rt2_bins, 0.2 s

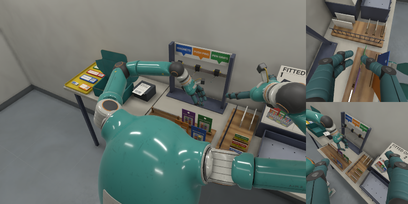R 270 -240 507, 72 44 -54, 64 -73 24, 126, tips 0 -75 146, 12 74 147, -12 74 147. L 444 -29 219, 21 -52 -83, -97 -23 -10, 16, tips 0 17 146, 12 -16 147, -12 -16 147. Base. Camera -371 -276 983, 61 42 -67, 51 -86 -7

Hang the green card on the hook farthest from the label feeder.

0 128 128 128 128 128 128 0 128 128 128 128 128 128 128 128 128 121 128 114 131 125 102 221 128 128 128 128 128 128 128 128 128 128 128 128
